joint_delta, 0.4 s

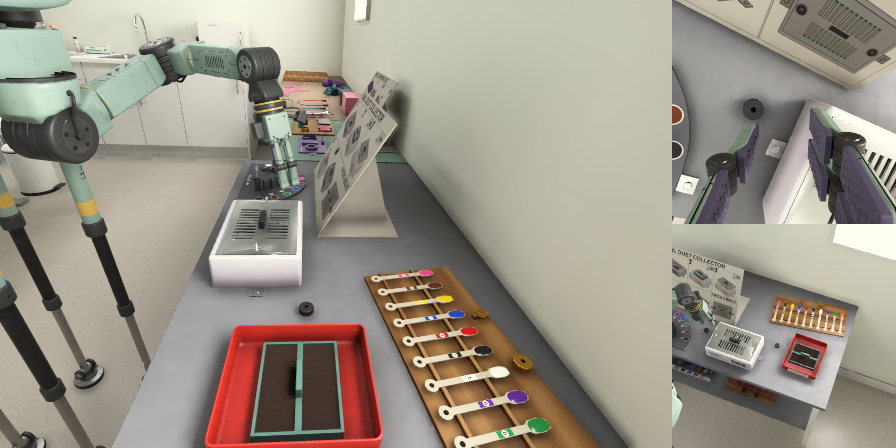R joints -85 107 79 120 73 77 -70, 653 129 108, 23 -10 -97, 54 -82 21, 40. Torso joints 597. Base. Camera 828 -601 415, -5 86 -50, 99 9 5

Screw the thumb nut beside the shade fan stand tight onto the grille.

R579513591431498573187500 B500500500
